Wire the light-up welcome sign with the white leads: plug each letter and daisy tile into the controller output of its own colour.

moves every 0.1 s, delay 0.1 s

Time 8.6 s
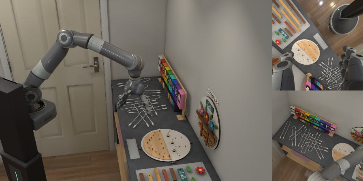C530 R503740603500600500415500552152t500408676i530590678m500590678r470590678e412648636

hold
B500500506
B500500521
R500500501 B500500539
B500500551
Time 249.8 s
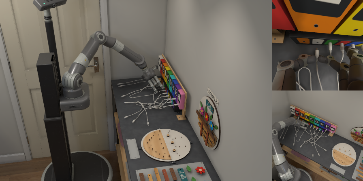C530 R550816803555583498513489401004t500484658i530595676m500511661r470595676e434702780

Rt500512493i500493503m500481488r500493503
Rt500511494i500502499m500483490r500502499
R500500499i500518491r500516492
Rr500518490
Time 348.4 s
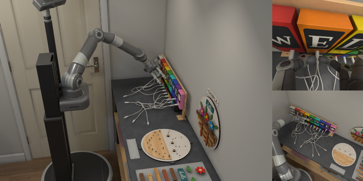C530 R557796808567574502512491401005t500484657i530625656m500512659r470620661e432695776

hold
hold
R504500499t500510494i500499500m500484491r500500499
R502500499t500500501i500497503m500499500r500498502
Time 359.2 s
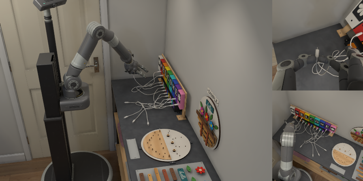C530 R503792815526582551594490467004t500484659i530596676m500511661r470594677e439667725

R504499511499512499500e482499526
R506499509500512500500e484501524
R507499508500512500500e482502526
R506499510499512500500e480503528
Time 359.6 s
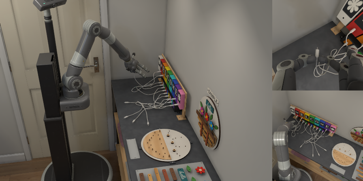C530 R506792819536582544585490448004t500484659i530596676m500511661r470594677e429667739

R506499510499512500500
R508499509500513499500
R509500509500513499500
R509500511499513500500e482511531
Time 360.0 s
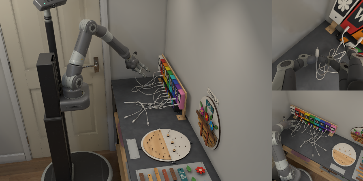C530 R510791824544582536573490433004t500484659i530596676m500511661r470594677e421670752

R512500513499516500500e482516535
R517500516499520500500e478524544
R519501520499523500500e476533550
R523501523499525499500
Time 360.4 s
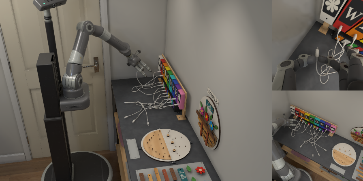C530 R517791830551583521551490414004t500484659i530596676m500511661r470594677e413680770

R526501524500524499500
R529502523500520499500t500521485m500471479
R532504520500516500500
R533505516500510500500
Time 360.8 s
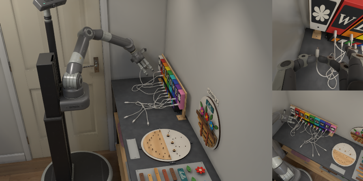C530 R528792839555583505524489404004t500484659i530596676m500511661r470594677e411696785

R532506511500505499500
R529505508500502499500
R523504505501501500500
R513503502t500518486i500499500m500473482
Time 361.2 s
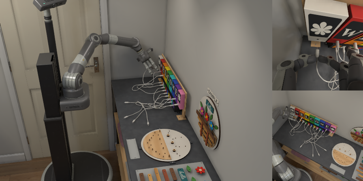C530 R543795844555583499516489402003t500484659i530596676m500511661r470594677e425712790

Rt500516490i500498501m500475484r500496501
Rt500513493i500497501m500480488
Rt500511494m500483490r500498501
Rt500513493i500499500m500481488r500501500
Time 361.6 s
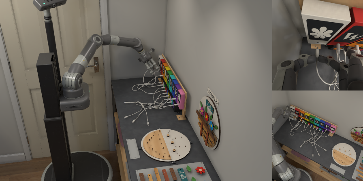C530 R543795844555583500516490402003t500484659i530594677m500511661r470591677e426713790

Rt500514491m500479486
R500499500t500511493m500483489
R501499500
R501499500r500501500
